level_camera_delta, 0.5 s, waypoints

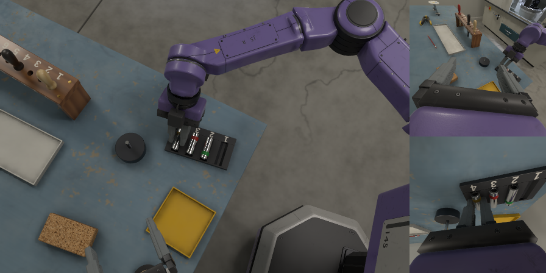R -60 823 264, -13 91 -40, 95 0 -31, 17. L -131 618 20, -41 40 82, 90 2 44, 94. Camera 1700, 0 95 31, 100 0 0

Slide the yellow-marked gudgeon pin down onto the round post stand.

R501470499515487508483 L501500500
